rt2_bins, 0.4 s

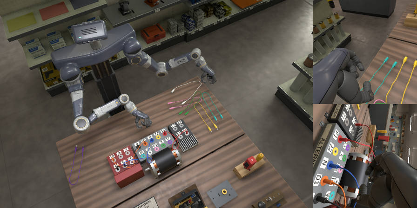R 483 61 189, 68 -31 -66, 42 91 0, 12, tips 17 28 106, 17 67 107, 6 43 74, -10 40 66, -21 39 60. L 398 623 201, 35 -30 -89, -65 -76 0, 14, tips 17 -26 107, 17 -68 108, 6 -43 74, -10 -40 66, -21 -39 59. Base. Camera 1181 -140 1587, -50 22 -84, 48 88 -5

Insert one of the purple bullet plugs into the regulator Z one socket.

0 103 49 135 150 175 132 223 128 128 128 128 128 128 128 128 128 128 128 128 128 128 128 128 128 128 128 129 128 216 128 128 128 128 128 128 128 128 128 128 128 128 128 128 128 128 128 128
